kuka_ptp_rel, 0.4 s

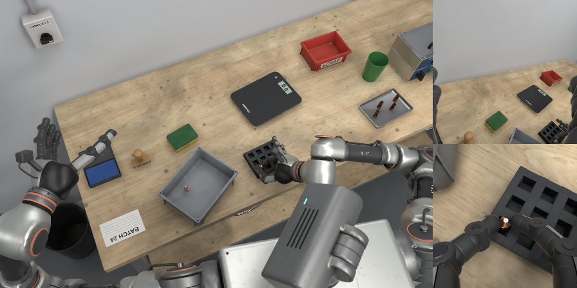R joints 54 40 -67 131 -140 69 -58, 455 -27 44, 51 51 -69, 76 -64 8, 9, tips 0 -14 145, 23 100 132, 0 13 147, -23 100 131. L joints 18 61 53 122 -83 79 -75, 403 429 478, 91 -42 -7, -39 -89 23, 126, tips 0 76 145, 23 -74 147, 0 -74 147, -23 -74 147. Torso joints 704. Base. Camera -59 213 1180, 48 -8 -87, -17 -99 0

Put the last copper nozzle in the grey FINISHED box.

R: PTP_REL {A1 6.16, A2 -2.17, A3 4.02, A4 1.48, A5 7.42, A6 6.41, A7 1.35}
R: GRIP(0.0)
R: SET_thumb({thumb_x 0.0, thumb_y 6.9, thumb_z -3.6})
R: SET_index({index_x 0.0, index_y -10.7, index_z 9.0})
R: SET_middle({middle_x 0.0, middle_y -8.5, middle_z -3.7})
R: SET_ring({ring_x 0.0, ring_y -10.6, ring_z 9.0})
L: PTP_REL {A1 -0.02, A2 -0.04, A3 0.02, A4 -0.04, A5 0.00, A6 0.02, A7 -0.06}
